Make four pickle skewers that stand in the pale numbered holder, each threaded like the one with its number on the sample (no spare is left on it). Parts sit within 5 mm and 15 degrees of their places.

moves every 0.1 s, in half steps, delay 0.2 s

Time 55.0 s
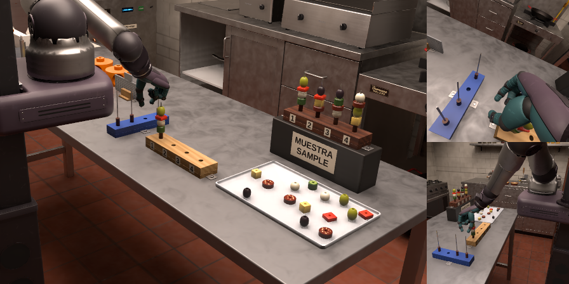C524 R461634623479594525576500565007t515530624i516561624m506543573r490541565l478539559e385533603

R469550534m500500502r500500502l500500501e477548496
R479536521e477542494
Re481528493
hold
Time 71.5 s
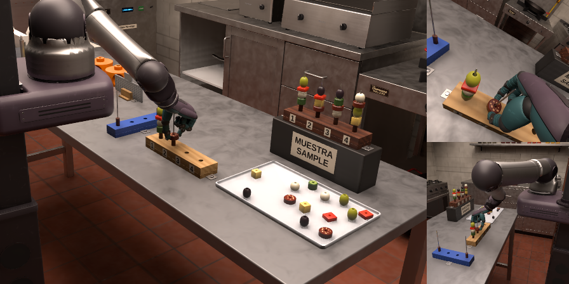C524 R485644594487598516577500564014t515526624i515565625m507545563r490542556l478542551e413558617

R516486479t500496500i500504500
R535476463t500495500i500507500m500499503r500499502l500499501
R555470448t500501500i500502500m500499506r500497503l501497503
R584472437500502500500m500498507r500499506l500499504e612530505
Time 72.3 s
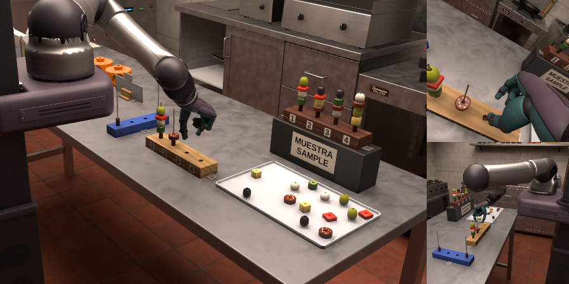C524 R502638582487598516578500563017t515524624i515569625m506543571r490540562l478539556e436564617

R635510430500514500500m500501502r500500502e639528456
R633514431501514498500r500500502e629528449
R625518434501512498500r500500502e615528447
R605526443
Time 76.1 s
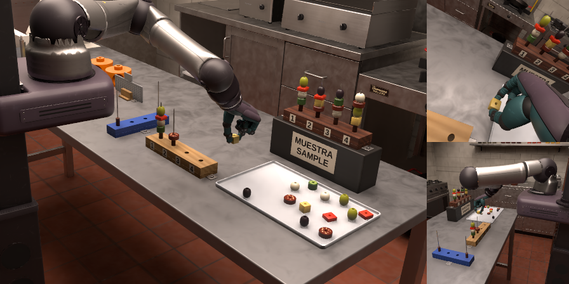C524 R520632574488598516579500561006t515532624i516562625m507544565r490541557l479541552e452564614

R376442564501480503500m500501499r500502499l500501499
R381450562501482503500e348454510
R394464555e356464498
R411476545500492500500
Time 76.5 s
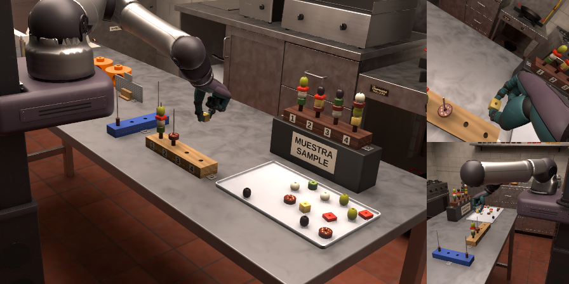C524 R501623585486598515571500570007t515532624i516562625m507545563r490543556l478542551e429556618

R433488531
R454496519
R473500510
hold
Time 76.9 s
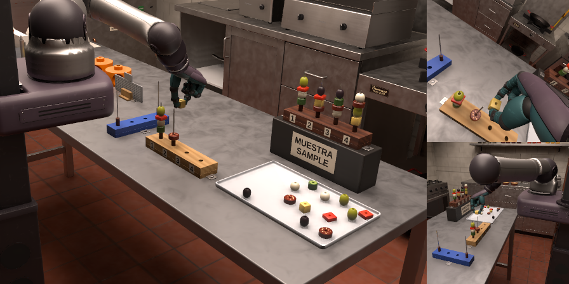C524 R487619593485598514568500573007t515532624i516562625m507545562r490543556l478542551e411553616

hold
hold
hold
R499502497
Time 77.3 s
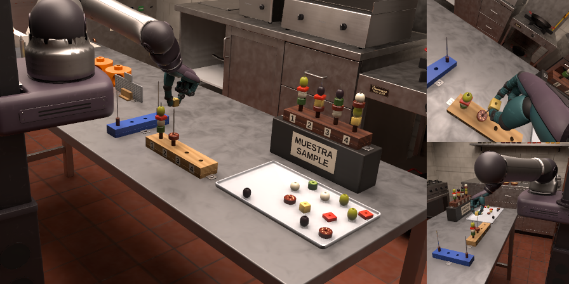C524 R485619594485598514568500573007t515532624i516562625m507545562r490543556l478542551e409552616

R500506496
R502510496
R502514496
R501518498
R499524497
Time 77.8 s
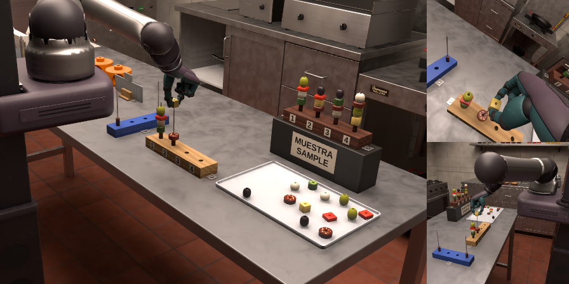C524 R485620594485598514568500573007t515532624i516562625m507545562r490543556l478542551e409553616

R499536497
R500550496e507532503
R500562496
R500570496
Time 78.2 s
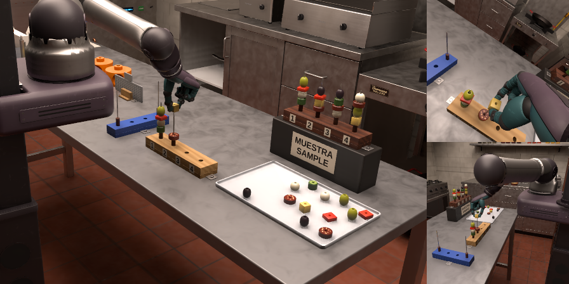C524 R485625594485598514568500573007t515532624i516562625m507545562r490543556l478542551e410556616

R499566497
R499556497e508538497
R499542497
R499528497
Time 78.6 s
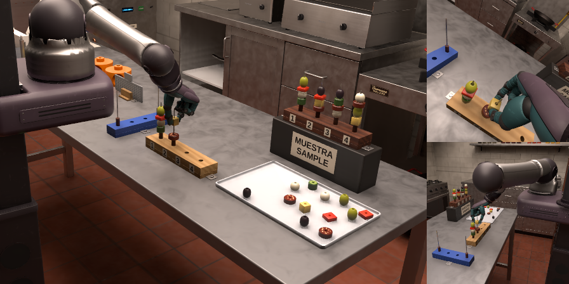C524 R485635594485598514568500573007t515532624i516562625m507545562r490543556l478542551e412562617

hold
hold
hold
hold
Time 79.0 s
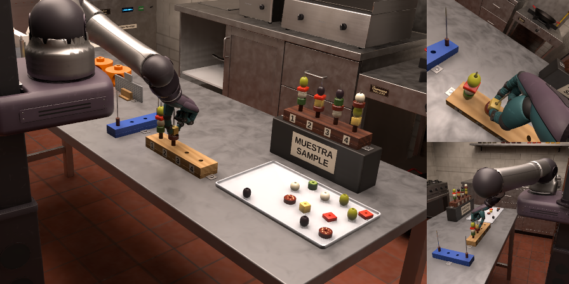C524 R485640594485598514568500573007t515532624i516562625m507545562r490543556l478542551e412564616

Rt501505499i500495499
Rt500502500i500498500
Rt500499500i500501500
Rt500497500i500503500
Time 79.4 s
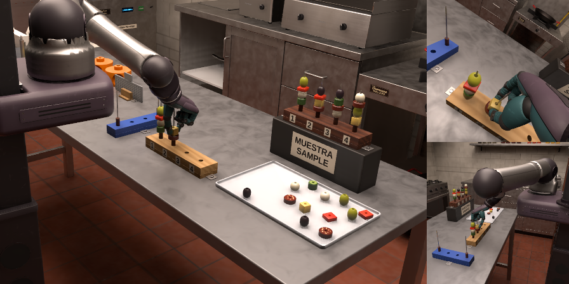C524 R485640594485598514568500573007t515532624i515563625m507545562r490543556l478542551e412564616

Rt500496500i500504500
hold
Rt500497500i500502500m500499504r500498504l500499503
Rt500497500i500502500m500498507
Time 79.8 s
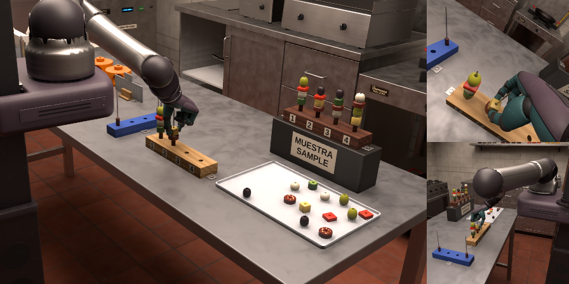C524 R485640594485598514568500573013t515528624i515567625m507545562r490543556l478542551e412564616

Rm500499508r500498507l501498506
Rm500498505l500499503
Rm500499504l500500503
Rm500500502r500500502l500500502
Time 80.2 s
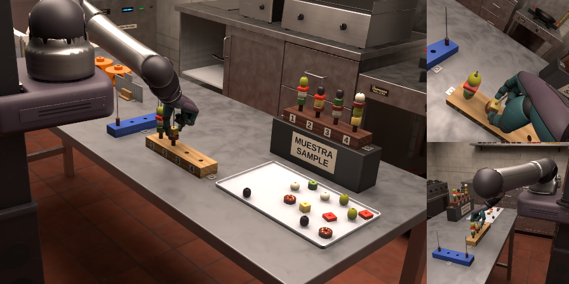C524 R485640594485598514568500573016t515525624i515569625m507543570r490541562l478540556e412564616

R502496496t500499500m500500502r500500502
R507492490m500501502r500500502
R517488482r500500502l501500501
R536480464
R557474447t500498500i500502500e592524505
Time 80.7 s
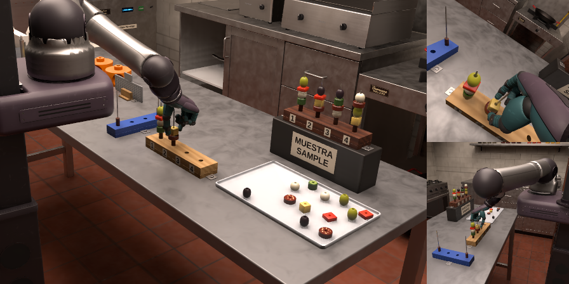C524 R485640593485598514568500573016t515525624i515569625m507543573r490541565l478540558e414564617

R579474428502502501500l500499501e637514503
R596480414502504501500e672498493
R608488404500508500500e689472481
R612492400500512500500e683478465
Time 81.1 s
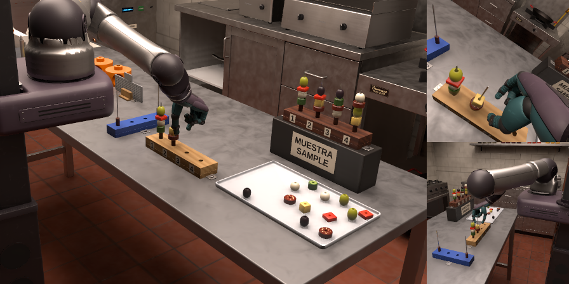C524 R495636585485598514568500573019t515523624i515571625m507543574r490540566l479539559e433567617

R615496399500516500500e667492453
R613498398500518500500e649508443
R614502400500520500500e635514436
R612502400500522500500e621518432
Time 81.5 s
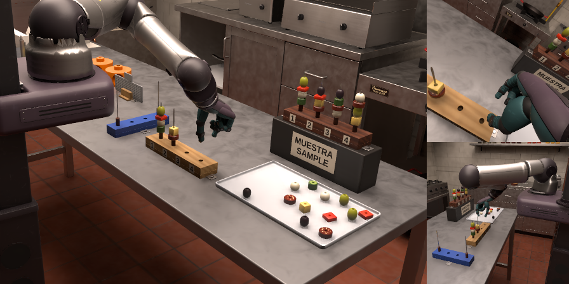C524 R513635570486598515573500568019t515523624i515571625m507543574r490540566l478539560e461565611

R614504400500522500500e612516428
R614504400500522500500e606512423
R614506400498522499500e597514419
R612508400499522497500e588512417
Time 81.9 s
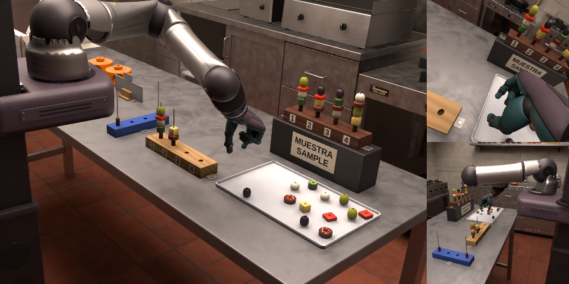C524 R531636554487598517580500559019t515523624i515571625m507543574r490540566l478539560e480567599

R612510400499524497500e585508411
R614512400501524498500e579506409
R613516402501522498500e572512405
R612518404499520497500e565516402
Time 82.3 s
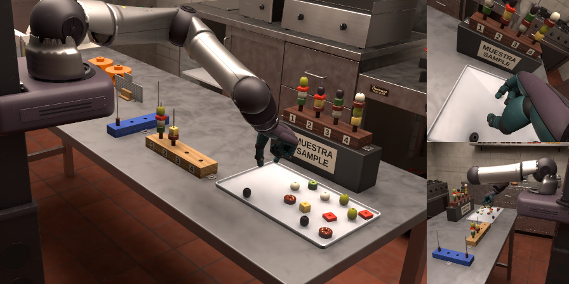C524 R549637539489598518587500549019t515523624i515571625m507543574r490540566l478539560e494568585

R609524407499516497500e560516398
R601530414499512497500e550522400
R584534426
R566536442
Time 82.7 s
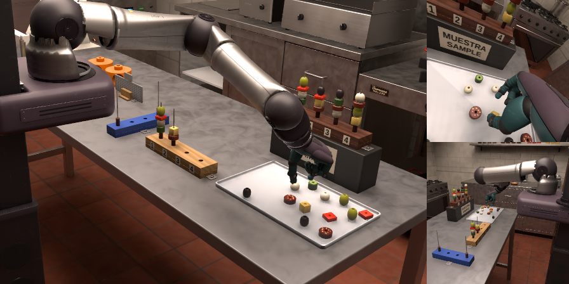C524 R568641523491598519592500540019t515523624i515571625m507543574r490540566l478539560e504571569

R543534463
R525530479
hold
R503508497500502500500
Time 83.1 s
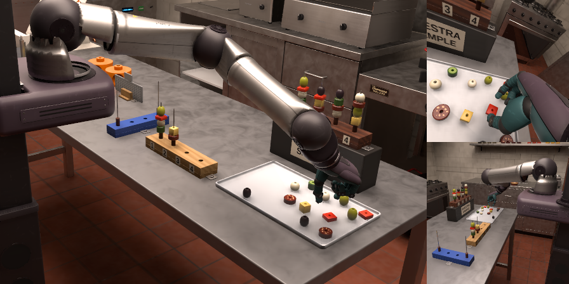C524 R578646514492598520592500538019t515523624i515571625m507543574r490540566l478539560e508574558

hold
hold
hold
hold
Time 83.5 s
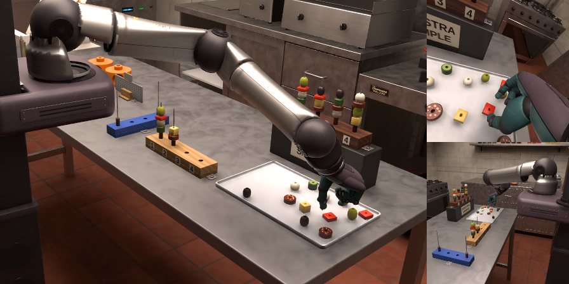C524 R579648514492598520593500537019t515523624i515571625m507543574r490540566l478539560e508574557

hold
hold
R497498503
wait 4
R498506499
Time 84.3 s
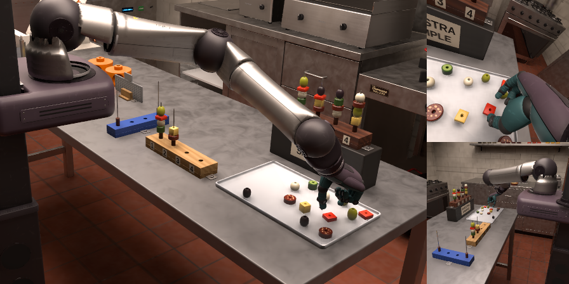C524 R579648514492598520593500537019t515523624i515571625m507543574r490540566l478539560e508574558

R498516499
R498528499
R498532499e496524494
R497532501
R497526501t500504500i499495500
